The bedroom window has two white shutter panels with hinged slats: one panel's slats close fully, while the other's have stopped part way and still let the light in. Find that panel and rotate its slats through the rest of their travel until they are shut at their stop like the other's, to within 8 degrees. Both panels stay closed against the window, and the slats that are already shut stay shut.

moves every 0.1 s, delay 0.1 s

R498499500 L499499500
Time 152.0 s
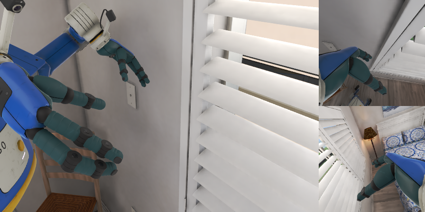C528 R482540320578554531530511405096t515488623i521606624m504606625e403535258 L481569435544568441458458420096t515512623i521394624m504394625e418555513

L502501496502501499500
L508504490506504498500
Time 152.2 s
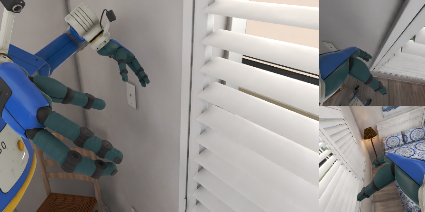C528 R482541320578555531530511405096t515488623i521606624m504606625e403535258 L481570435544568441458458420096t515512623i521394624m504394625e418555513

L514508482511507498500
L520512475515508497500
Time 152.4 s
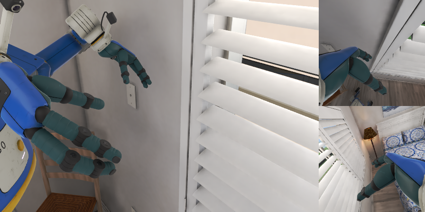C528 R482540321578554531530511405096t515488623i521606624m504606625e403535258 L483571433543570443454463419096t515512623i521394624m504394625e421556512

L522514470517509497500e547500471
L522514469518510496500e540493470
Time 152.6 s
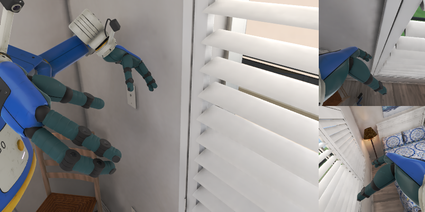C528 R482540321578555531530511405096t515488623i521606624m504606625e403535258 L487574428541575449449472418096t515512623i521394624m504394625e430557508

L520512470518510496500e533487470
L519511470517510496500e530486469
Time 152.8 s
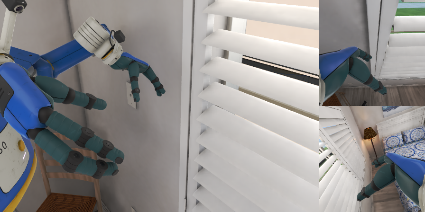C528 R482541320578555531530511405096t515488623i521606624m504606625e403535258 L493577422539581456443483419096t515512623i521394624m504394625e439556502

L518512470517510496500e527484468
L519512471517510496500e525485467
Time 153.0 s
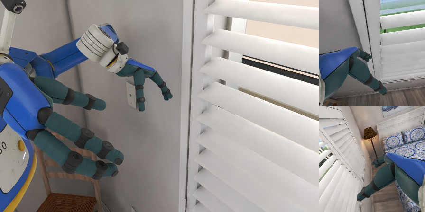C528 R482541320578555531530511405096t515488623i521606624m504606625e403535258 L497580417538585463437494422096t515512623i521394624m504394625e445553496

L520512472517510496500e524489466
L521512472517510496500
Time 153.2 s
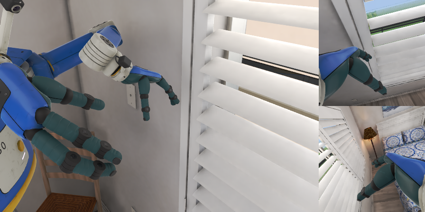C528 R482540320578554531530511405096t515488623i521606624m504606625e403535258 L501583411537588471432505427096t515512623i521394624m504394625e450550490

L521512472517510496500
L522512472517510496500
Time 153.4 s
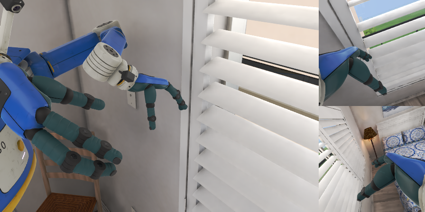C528 R482541320578555531530511405096t515488623i521606624m504606625e403535258 L506585406537590479428515433096t515512623i521394624m504394625e455549483

L523512473517510496500
R498498501 L523512474517510496500
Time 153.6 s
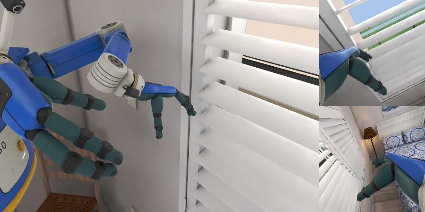C528 R482541320578555531530511405096t515488623i521606624m504606625e403535258 L511588401538592488424524440096t515512623i521394624m504394625e460548476

L525513475517510496500
L528514477517510496500
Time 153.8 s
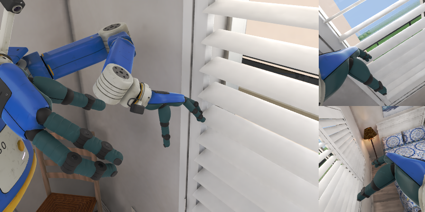C528 R482541320578555531530511405096t515488623i521606624m504606625e403535258 L516591396539592496420532449096t515512623i521394624m504394625e463548469

L531514482516510496500
L531514487514509497500
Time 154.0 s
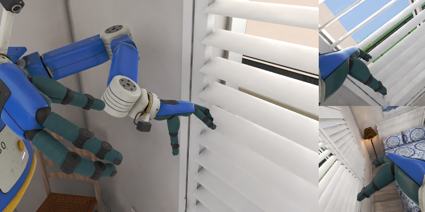C528 R482541320578555531530511405096t515488623i521606624m504606625e403535258 L522594392541591505418539458096t515512623i521394624m504394625e466548462

L529512493511507497500
L524510498507505498500
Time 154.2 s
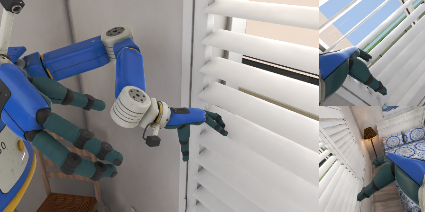C528 R482541320578555531530511405096t515488623i521606624m504606625e403535258 L529597389543590511416544467096t515512623i521394624m504394625e467549458

L516506501504504499500
hold
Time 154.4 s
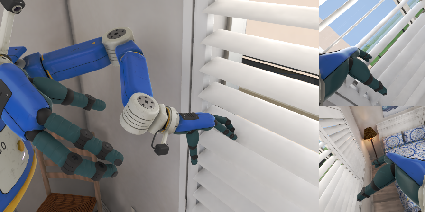C528 R482541320578555531530511405096t515488623i521606624m504606625e403535258 L533599389544589514416546472096t515512623i521394624m504394625e468550455

L500499502500501499500
hold
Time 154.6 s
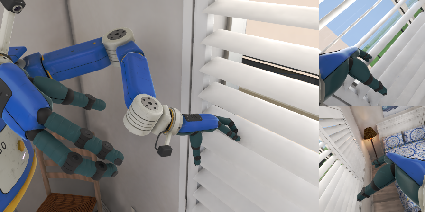C528 R482541320578555531530511405096t515488623i521606624m504606625e403535258 L535599389544588514416547474096t515512623i521394624m504394625e468550455

hold
hold
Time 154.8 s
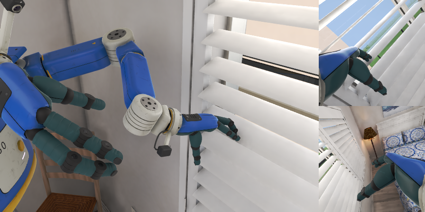C528 R482540320578554531530511405096t515488623i521606624m504606625e403535258 L534599389545588514416547474096t515512623i521394624m504394625e468550455

hold
L498498502
L498497502
hold
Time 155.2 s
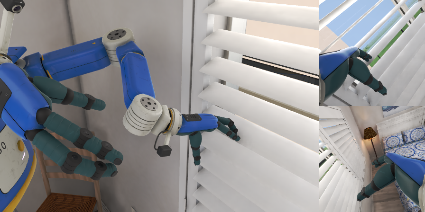C528 R482541320578555531530511405096t515488623i521606624m504606625e403535258 L534599389545588514416547474096t515512623i521394624m504394625e468550455

hold
L498498502
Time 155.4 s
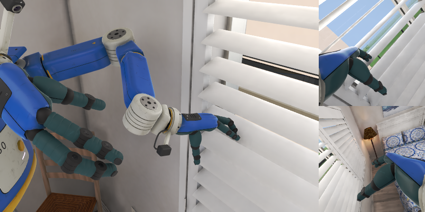C528 R482541320578555531530511405096t515488623i521606624m504606625e403535258 L534599389545588514416547474096t515512623i521394624m504394625e468550455

hold
L499499502
L503501504
L506504507
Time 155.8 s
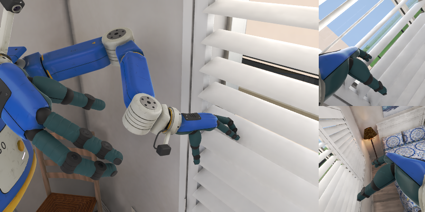C528 R482541320578555531530511405096t515488623i521606624m504606625e403535258 L534599390545588514416547474096t515512623i521394624m504394625e468550456

L507507508
L505508507
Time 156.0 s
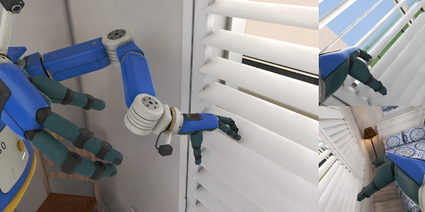C528 R482541320578554531530511405096t515488623i521606624m504606625e403535258 L536600390545588514416547474096t515512623i521394624m504394625e468551456

L503509505
L503510505
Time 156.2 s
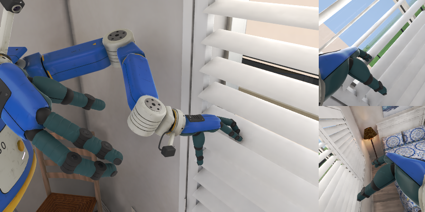C528 R482541320578554531530511405096t515488623i521606624m504606625e403535258 L537601392545588514416547474096t515512623i521394624m504394625e468552457

L504510505
L506509506
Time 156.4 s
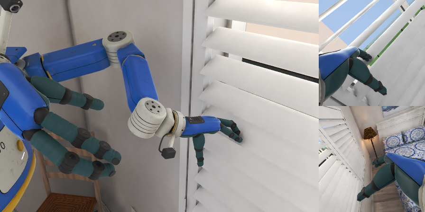C528 R481540320578554531530511405096t515488623i521606624m504606625e403535258 L537603392546588514416548474096t515512623i521394624m505393625e468552457

L507508507
L506506507
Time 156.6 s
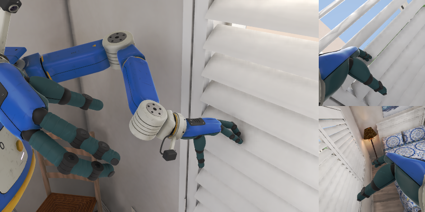C528 R481540320578554531530511405096t515488623i521606624m504606625e403535258 L538604392546588514416548474096t515512623i521394624m504393625e468553457

L505504506
L504503506
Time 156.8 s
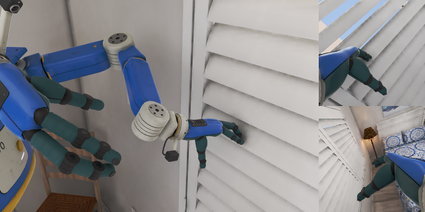C528 R482540320578554531530511405096t515488623i521606624m504606625e403535258 L539605393546588514416548474096t515512623i521394624m504394625e469554457

L503502505
hold
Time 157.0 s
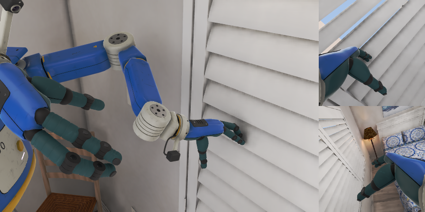C528 R482540320578554531530511405096t515488623i521606624m504606625e403535259 L540605394546588514416548474096t515512623i521394624m505396625e468554457

Lm498497501
hold
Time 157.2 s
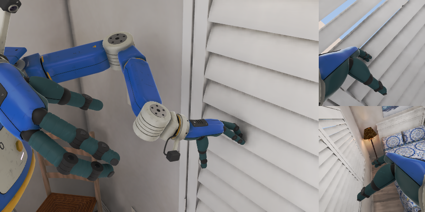C528 R481540320578554531530511405096t515488623i521606624m504606625e403535259 L540605394546588514416548474096t515512623i521394624m505396625e468554458

Lm498496500
L496502500
L487500494m499495500
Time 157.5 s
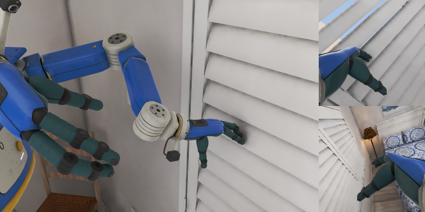C528 R481540320578554531530511405096t515488623i521606624m504606625e403535259 L540605394546588514416548474096t515512623i521394624m504396626e468554458

L474496483m499496500
L461490473m501500500
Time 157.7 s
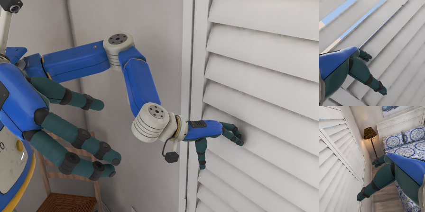C528 R482541320578554531530511405096t515488623i521606624m504606625e403535259 L538606393545588514416548474096t515512623i521394624m503392626e469554457

L454488468m501502500
L453488467e499481469
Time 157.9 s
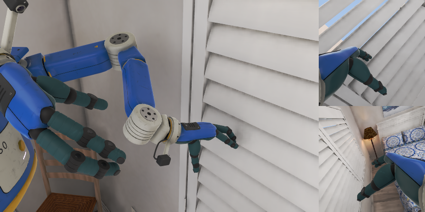C528 R483541321578555531530511405096t515488623i521606624m504606625e403535259 L532605388545588514416547474096t515512623i521394624m503391626e469553454

L460491473e495472468
L470493480e495477474
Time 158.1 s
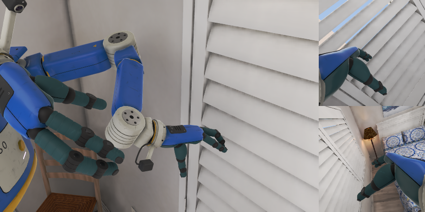C528 R482541320578555531530511405096t515488623i521606624m504606625e403535258 L523603381545588514416547474096t515512623i521394624m504393626e469550448

L482496489e497489484
hold
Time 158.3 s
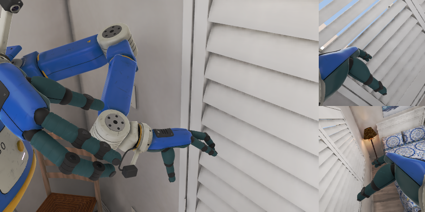C528 R482540320578554531530511405096t515488623i521606624m504606625e403535258 L517601376546588514416548474096t515512623i521394624m504393626e468545442

hold
hold
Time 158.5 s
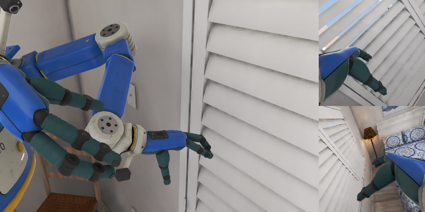C528 R482541319578554531530511405096t515488623i521606624m504606625e403535259 L515601374545588514416547474096t515512623i521394624m504393626e468544441

hold
L498498501
